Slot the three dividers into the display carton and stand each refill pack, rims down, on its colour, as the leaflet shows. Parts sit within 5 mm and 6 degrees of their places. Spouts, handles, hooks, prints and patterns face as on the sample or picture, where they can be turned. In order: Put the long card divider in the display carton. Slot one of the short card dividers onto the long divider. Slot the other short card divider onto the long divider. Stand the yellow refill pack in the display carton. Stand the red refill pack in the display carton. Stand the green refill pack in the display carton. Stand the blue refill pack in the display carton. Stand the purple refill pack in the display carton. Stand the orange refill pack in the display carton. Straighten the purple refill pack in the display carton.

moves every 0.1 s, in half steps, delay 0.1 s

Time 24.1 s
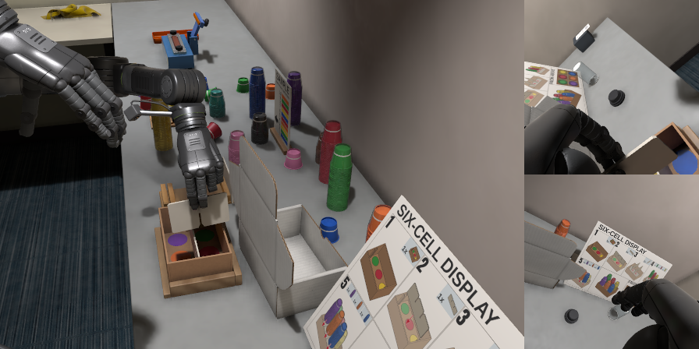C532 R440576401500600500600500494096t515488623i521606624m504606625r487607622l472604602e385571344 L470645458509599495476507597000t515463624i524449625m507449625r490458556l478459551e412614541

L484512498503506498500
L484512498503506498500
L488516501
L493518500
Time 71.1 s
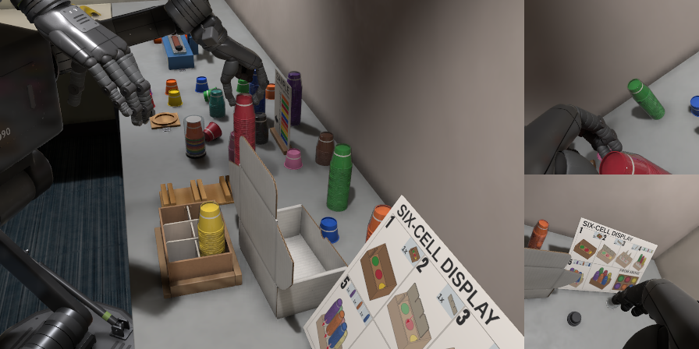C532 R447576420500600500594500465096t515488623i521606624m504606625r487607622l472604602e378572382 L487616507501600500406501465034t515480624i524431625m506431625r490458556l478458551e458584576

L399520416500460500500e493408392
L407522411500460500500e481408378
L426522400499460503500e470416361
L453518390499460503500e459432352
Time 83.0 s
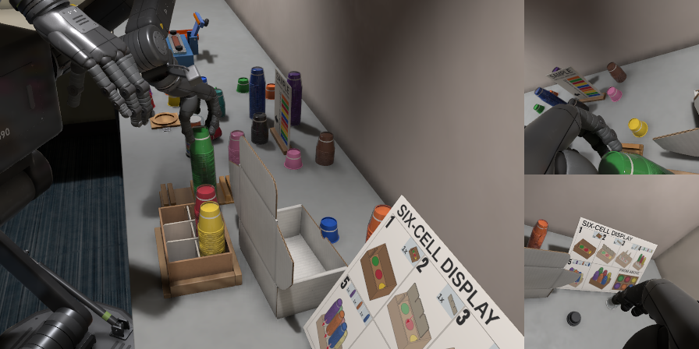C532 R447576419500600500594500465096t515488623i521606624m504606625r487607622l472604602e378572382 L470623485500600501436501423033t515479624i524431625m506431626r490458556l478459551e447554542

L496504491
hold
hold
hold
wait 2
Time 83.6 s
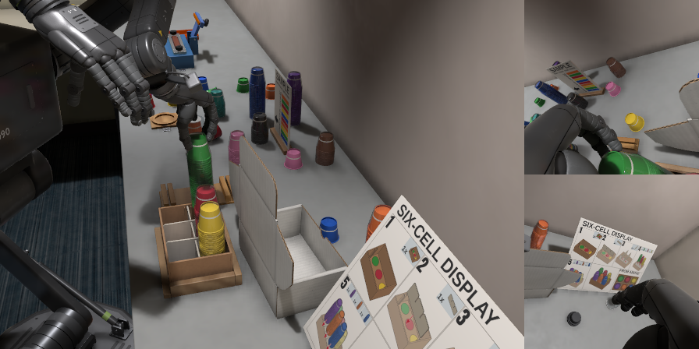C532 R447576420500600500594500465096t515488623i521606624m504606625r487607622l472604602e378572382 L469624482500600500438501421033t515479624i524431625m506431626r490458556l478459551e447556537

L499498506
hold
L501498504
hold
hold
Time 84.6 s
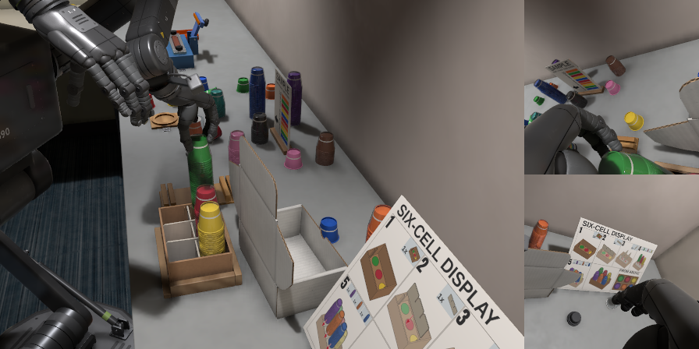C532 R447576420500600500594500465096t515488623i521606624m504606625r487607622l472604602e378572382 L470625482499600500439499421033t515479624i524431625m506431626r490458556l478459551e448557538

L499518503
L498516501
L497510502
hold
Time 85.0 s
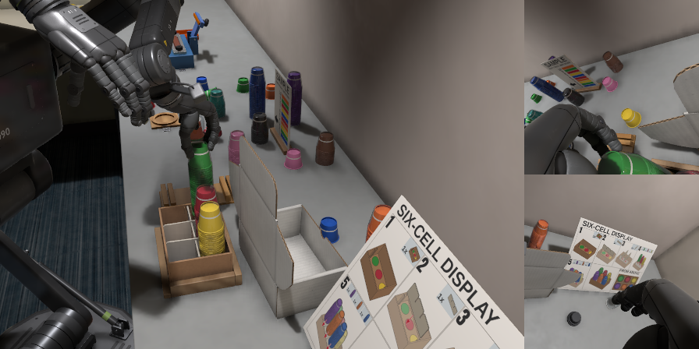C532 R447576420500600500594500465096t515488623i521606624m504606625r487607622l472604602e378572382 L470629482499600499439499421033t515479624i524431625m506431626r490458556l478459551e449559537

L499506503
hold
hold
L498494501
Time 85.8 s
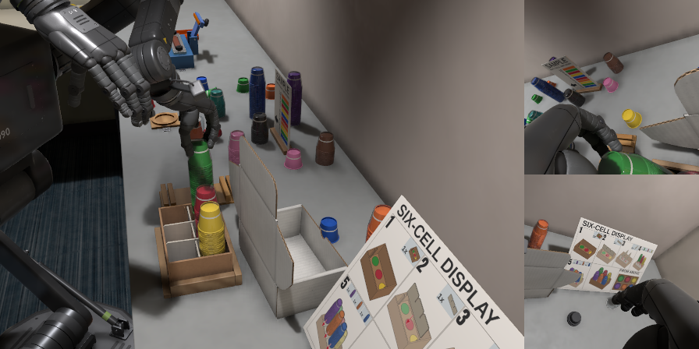C532 R447577419500600500594500465096t515488623i521606624m504606625r487607622l472604602e378572382 L470627482498600500439499421033t515479624i524431625m506431626r490458556l478459551e449558538

L498478504
L499490503
hold
hold
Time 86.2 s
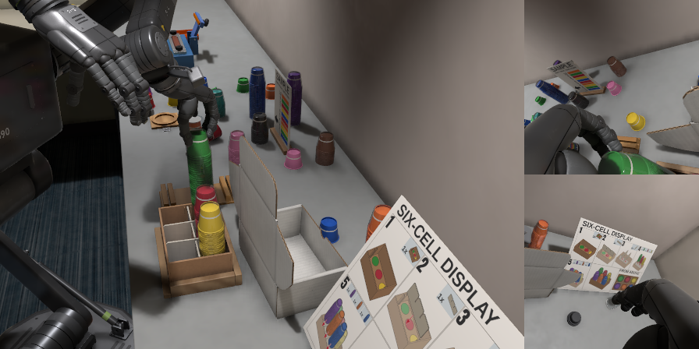C532 R447576420500600500594500465096t515488623i521606624m504606625r487607622l472604602e378572382 L470622482499600499439499421033t515479624i524431625m506431626r490458556l478459551e448556539

hold
hold
L497516502e501502494
L497532502502500499500e503508491
L497536502
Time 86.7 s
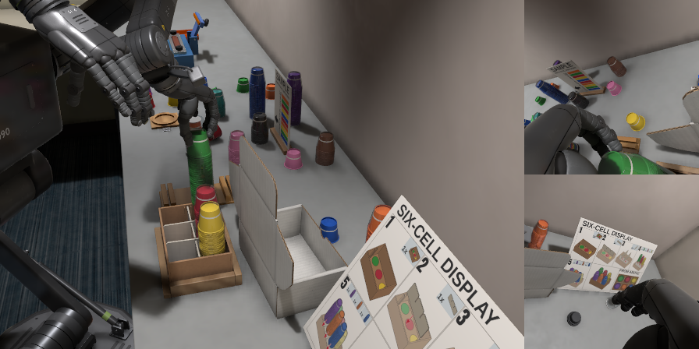C532 R447576420500600500594500465096t515488623i521606624m504606625r487607622l472604602e378572382 L470622482499600499439499421033t515479624i524431625m506431626r490458556l478459551e447556538

L498526501t502492499m500505498r500499500
L498518501
L499516503
L498510504
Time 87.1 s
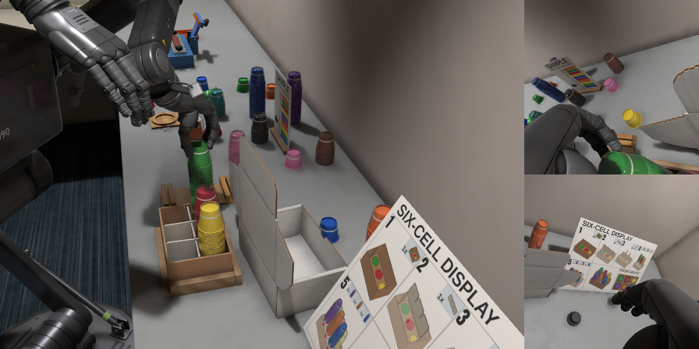C532 R447576419500600500594500465096t515488623i521606624m504606625r487607622l472604602e378572382 L470629482499600500439500421033t516480625i524431625m506432625r490457556l478459551e449558537

L499502503
hold
Lt500491499m500503499
hold
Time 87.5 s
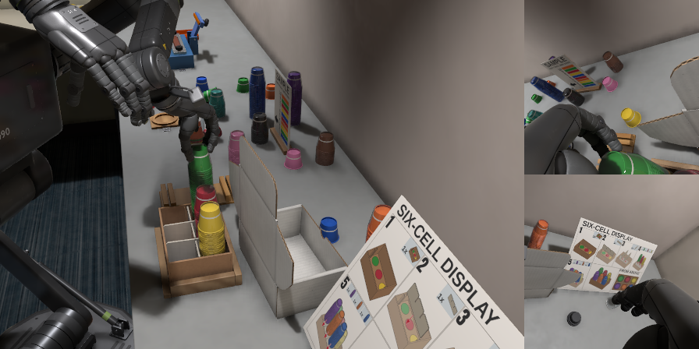C532 R447576420500600500594500465096t515488623i521606624m504606625r487607622l472604602e378572382 L470630482499600500439500421033t516480625i524431625m506432625r490457556l478459551e449559536

L499508503
L499526503
L499546503
L498558501
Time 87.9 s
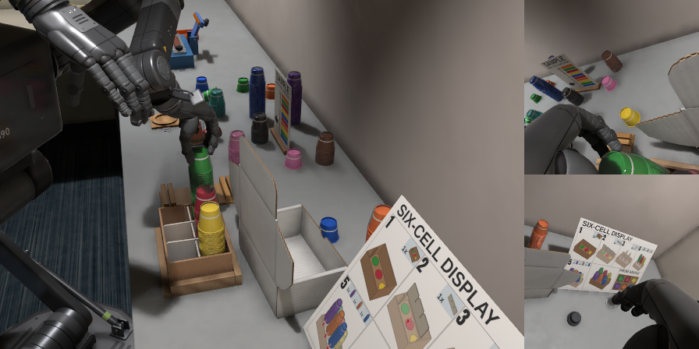C532 R447576420500600500594500465096t515488623i521606624m504606625r487607622l472604602e378572382 L470632482499600500439500421033t516479625i524431625m506431625r490457556l478459551e450560536

L497556502t499491498
L498546504e508520490
L499530503e504512492
L499518503e504510495
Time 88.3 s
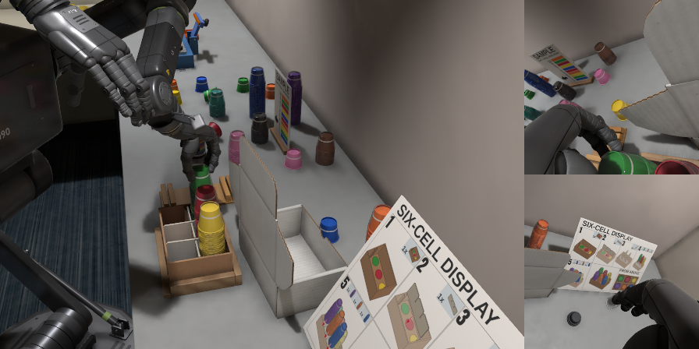C532 R447576420500600500594500465096t515488623i521606624m504606625r487607622l472604602e378572382 L470643482499600500439500421033t515479625i524431625m506431625r490457556l478459551e452565534

L498508501e502506496
Le502504499
hold
L498500504
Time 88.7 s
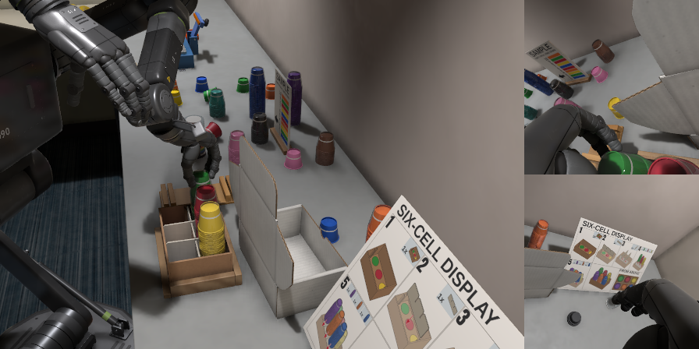C532 R447576420500600500594500465096t515488623i521606624m504606625r487607622l472604602e378572382 L470646482499600500439500421033t515479624i524431625m506431625r490457556l478459551e452567533

hold
Lt501494499i499503500
L499496503t500498500i500501500m500501500
L499492503t500501500i500499500m500499500
L499480503t500501500m500498500
L499468506500502500500t500501500i500498500m500498500
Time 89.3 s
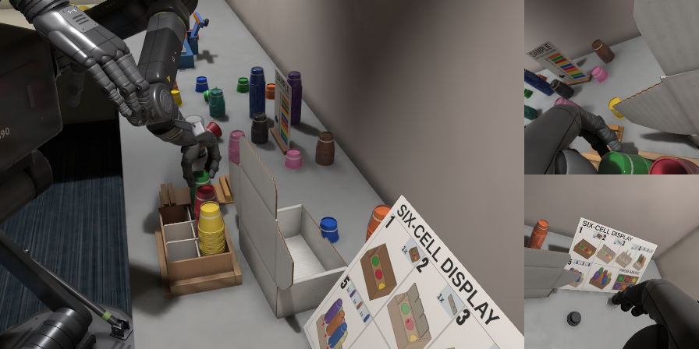C532 R447576420500600500594500465096t515488623i521606624m504606625r487607622l472604602e378572382 L470645482499600500439500421036t515481625i524430625m506430625r490457556l478459551e452566534

L499458527500504500500t500502500i500497500m500498500
L499456556500506500500t500505500i500494500m500493500r500501501l500501501e494466559
L501464595500510500500t500510500i500489500m500488500r500500503l500501504e495464597
L500478623500514500500t500512500i500487500m500486500r500501504l500501503e495474626
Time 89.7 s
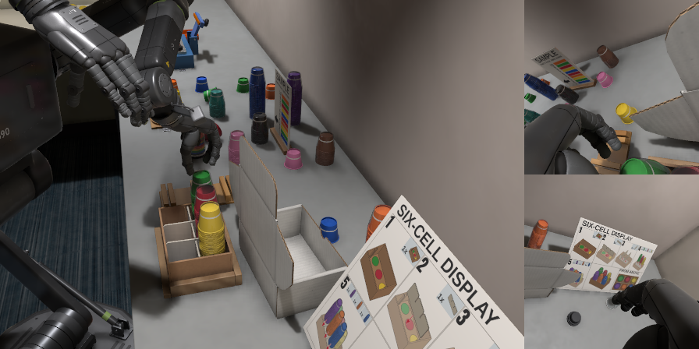C532 R447576419500600500594500465096t515488623i521606624m504606625r487607622l472604602e378572382 L470638489499600500436500423045t515485625i524425625m506424625r490458557l478459552e451560545

L499490640500516500500t500508500i500490500r500503504l501502503e491486645
L500496641500516500500r500502504l501502503e481498649
L501496643500514500500r500501504l501501503e471510656
L499498640500514500500r500500502e459522659
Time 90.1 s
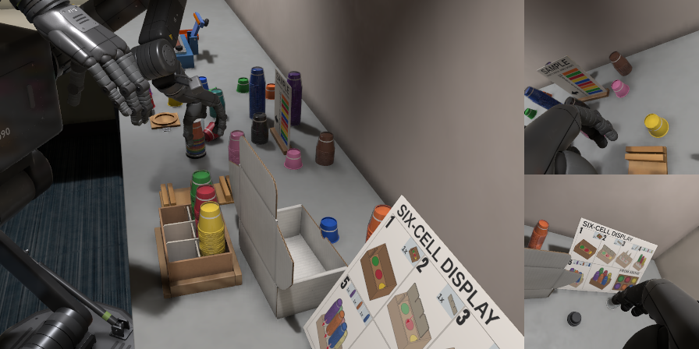C532 R447576420500600500594500465096t515488623i521606624m504606625r487607622l472604602e378572382 L470636516499600500428499430066t514494625i524413625m506413625r490460562l479462557e448559575

L499496640500516500500r500500502l500500502e445538659
L500498641502516499500r500500502e430558662
L503496642502514499500l500499501e416582659
L504498639502514499500
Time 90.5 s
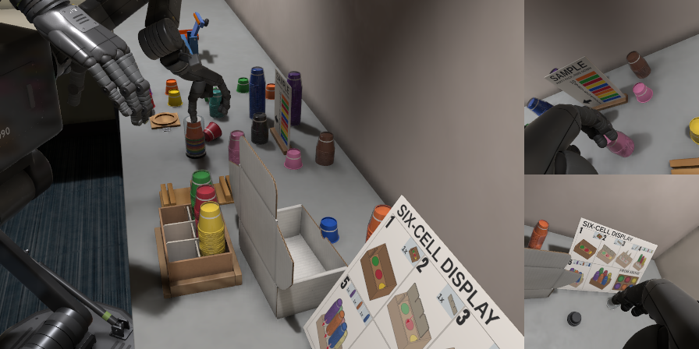C532 R447576420500600500594500465096t515488623i521606624m504606625r487607622l472604602e378572382 L470636540499600500422499438067t514494625i524413625m506413625r490460565l478462559e439566599

L509498633500516500500e400654631
L515500631500516500500e397672602
Re498500501 L525498632502514499500e398658568
L531496633502514499500e403624543
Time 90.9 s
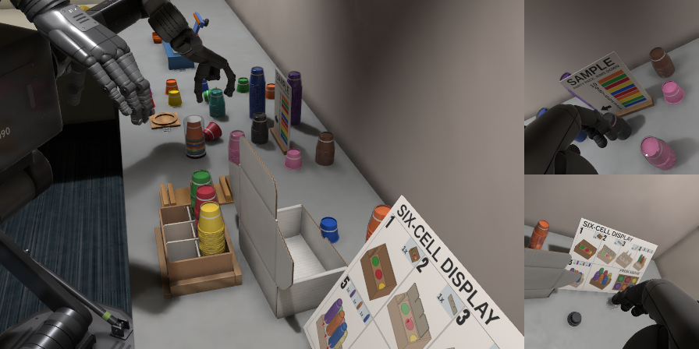C532 R447576420500600500594500465096t515488623i521606624m504606625r487607622l472604602e378572382 L473636570499600499415499448067t514494625i524413625m506413625r490460566l478461559e414601628

L539498638502512499500e415592523
L545496633502514499500e434566513
L554496628502516499500e456546505
L559498624502516499500e475526502
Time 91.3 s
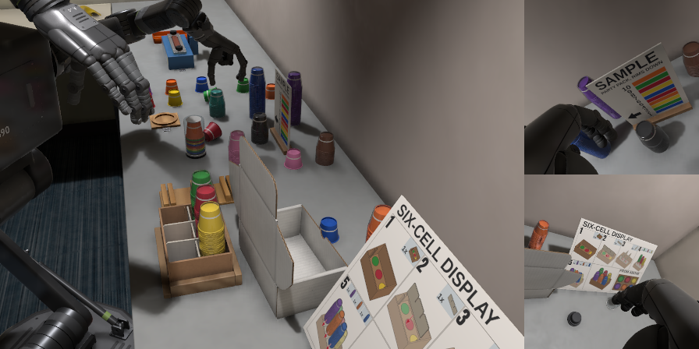C532 R447576420500600500594500465096t515488623i521606624m504606625r487607622l472604602e378571381 L480635593499600499411499455067t514494625i524413625m506413625r490460566l478461559e402614632

L565494623501516497500e491508501
L565496623501516497500e504498499
L559494607501514497500e512488499
L550494589501512497500e516482499
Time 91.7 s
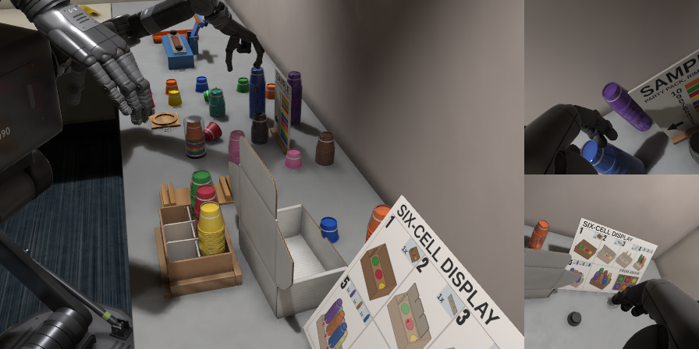C532 R447576420500600500594500465096t515488623i521606624m504606625r487607622l472604602e378572382 L493636621499600499406499466067t514494625i524413625m506413625r490460566l478461559e400617632

L535494561502508499500e518486498
L527494540e515490497
L514494517502502499500e504492499
hold
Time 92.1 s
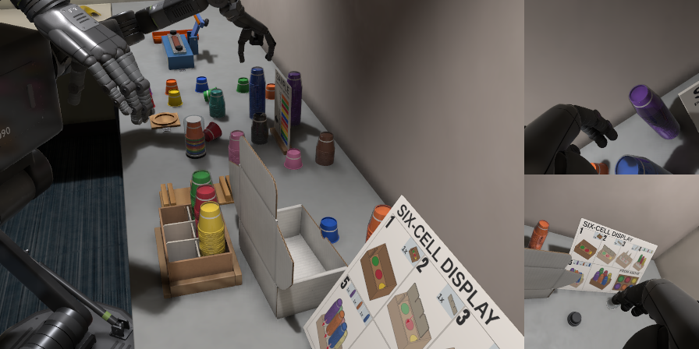C532 R447576420500600500594500465096t515488623i521606624m504606625r487607622l472604602e378572381 L499635633499600499405499470067t514494625i524413625m506413625r490460566l478461559e403614632

L499496498
hold
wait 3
L501496494
L500496493
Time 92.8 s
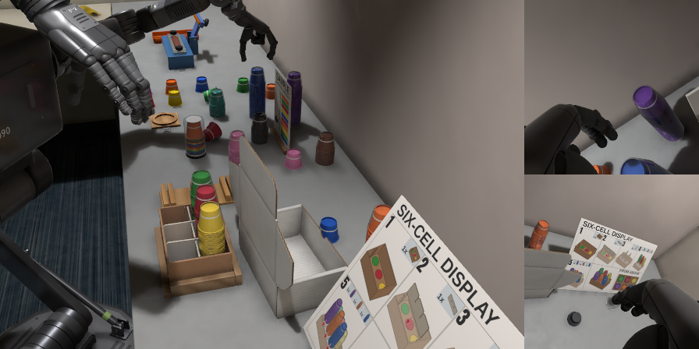C532 R447576420500600500594500465096t515488623i521606624m504606625r487607622l472604602e378572381 L499635634500600499404499471067t514494625i524413625m506413625r490460566l478461559e403614632

hold
hold
hold
L498512501t501497500i500504500m500504500
L498528501502500499500t501496500i500505500m500505500
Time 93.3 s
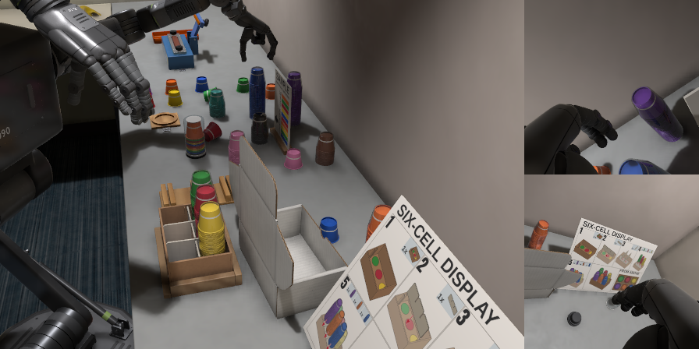C532 R447576420500600500594500465096t515488623i521606624m504606625r487607622l472604602e378572381 L500636633500600499404500471065t515494625i524414625m506414625r490460566l478461559e403614632

L498542501i500505500m500505500
L500542500t500496500i500505500m500505500
L499538498t500496500i500505500m500505500
L499526498t500496500i500505500m500505500
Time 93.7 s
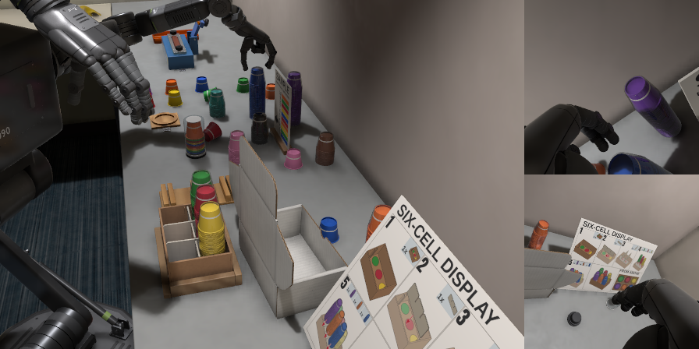C532 R447576420500600500594500465096t515488623i521606624m504606625r487607622l472604602e378572381 L500644634500600500404500471053t515489625i524421625m506420625r490460566l478461559e400615632

L499514498t500496500i500505500m500505500
L499506498t500496500i500505500m500505500
Lt500496500i500505500m500505500
Lt500496500i500505500m500505500
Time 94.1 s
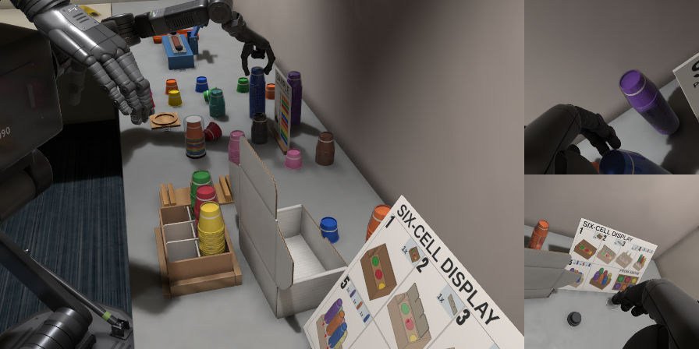C532 R447576420500600500594500465096t515488623i521606624m504606625r487607622l472604602e378572381 L500647634500600500404500471042t515484625i524427625m506427625r490460566l478461559e400616632

Lt500495500i500505500m500505500
Lt500495500i500505500m500505500
Lt500498500i500501500m500501500
Lt500494499i500502499m500502499r500500499l501500499
Lt500490498i499504499m500503498r500500497l501500497
L499494498
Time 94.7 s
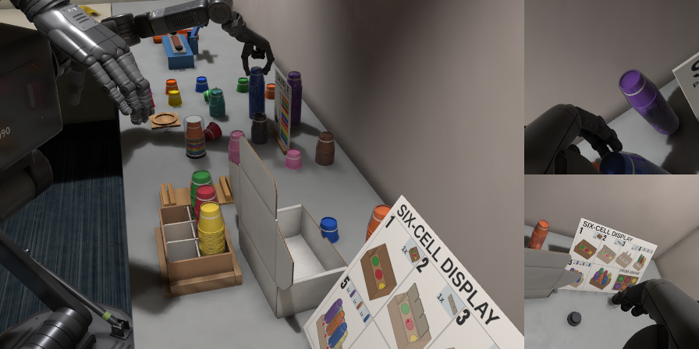C532 R447576420500600500594500465096t515488623i521606624m504606625r487607622l472604602e378572381 L500647634500600500404500471037t515482625i524430626m506430626r490460565l479461559e400616632

L499488498t501490499i499506499m500505499r500500497l501500497
L499474498500502500500t501491499m500506499r500500497
L499458498l500500498e511498498
L499436498500504500500r500500497l500500498e515492497
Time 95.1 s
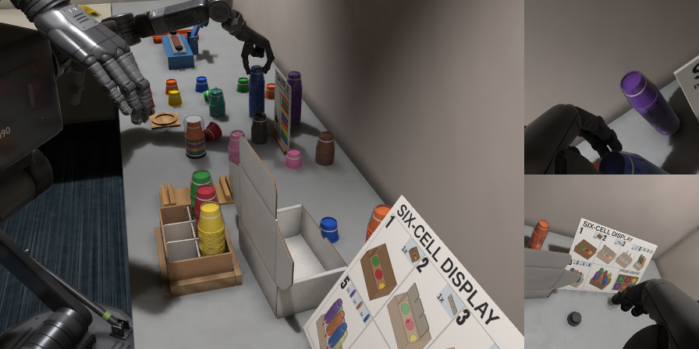C532 R447576420500600500594500465096t515488623i521606624m504606625r487607622l472604602e378572381 L499645634500600500404500471034t515480625i524431625m506431625r490460561l479461555e400615632

L499414496500508500500e519484497
L498392489500512500500r500499497l500499498e528472496
L492378481500514500500
L486376461500516500500
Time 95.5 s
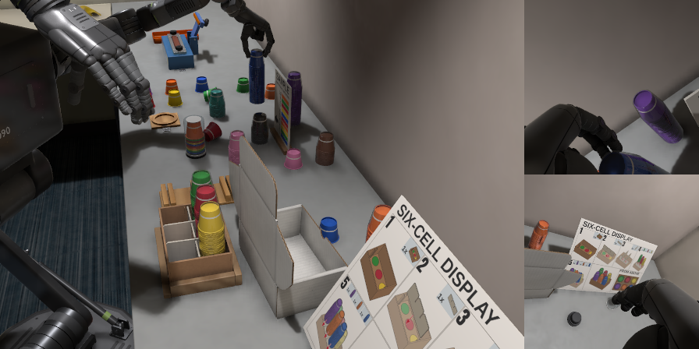C532 R447576420500600500594500465096t515488623i521606624m504606625r487607622l472604602e378572381 L499630633500600500403500476033t515480625i523432625m506432625r490460558l479460553e404613631

L477386436500518500500m500504499r500499499l500499499
L468412408500518500500
L462444388500516500500
L459476376501516502500r499499499l500499499
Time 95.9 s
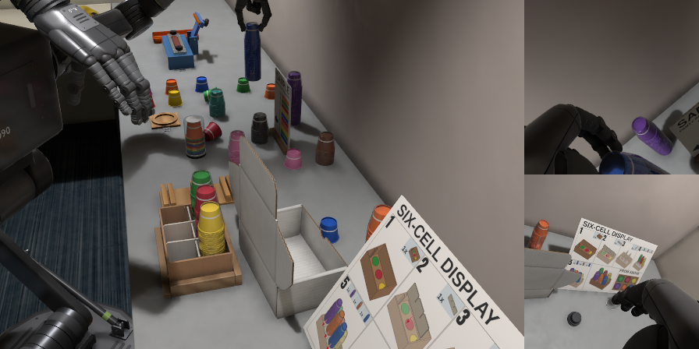C532 R447576420500600500594500465096t515488623i521606624m504606625r487607622l472604602e378572381 L495608622501600500401501487033t515480625i523432625m506432625r490459557l478459552e409605630

L456496368500516500500
L456510368500518500500
L456514368498518501500
L456516368498516501500
